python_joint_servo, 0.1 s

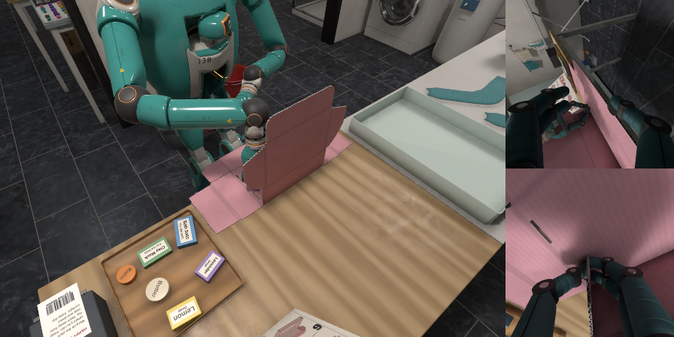R joints 71 40 -54 78 58 -88 -10, 581 -184 819, 17 -8 -98, 54 84 3, 0, tips 0 -8 144, 12 5 144, -12 5 145. L joints 24 26 -51 121 10 -38 -6, 366 -92 833, 51 -77 -37, 12 50 -86, 60, tips 0 39 146, 12 -38 146, -12 -37 147. Torso joints 465. Base. Camera 956 -532 1480, -50 43 -75, 67 75 -2
right.servo_j([1.233, 0.705, -0.943, 1.364, 1.006, -1.527, -0.178])
right.gripper.move(0.000)
right.move_thumb(0.000, -0.008, 0.144)
right.move_index(0.012, 0.005, 0.144)
right.move_middle(-0.012, 0.005, 0.145)
left.servo_j([0.427, 0.456, -0.899, 2.107, 0.183, -0.669, -0.110])
left.gripper.move(0.060)
left.move_thumb(0.000, 0.039, 0.146)
left.move_index(0.012, -0.038, 0.146)
left.move_middle(-0.012, -0.037, 0.147)
torso.move(0.465)
base.move(0.000, 0.000, 0.000)

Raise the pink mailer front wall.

right.servo_j([1.225, 0.698, -0.951, 1.352, 1.002, -1.515, -0.183])
right.move_thumb(0.000, 0.021, 0.125)
right.move_index(0.012, -0.016, 0.133)
right.move_middle(-0.012, -0.018, 0.132)
left.servo_j([0.416, 0.447, -0.903, 2.074, 0.167, -0.637, -0.116])
left.move_index(0.012, -0.037, 0.146)
left.move_middle(-0.012, -0.037, 0.146)
torso.move(0.464)
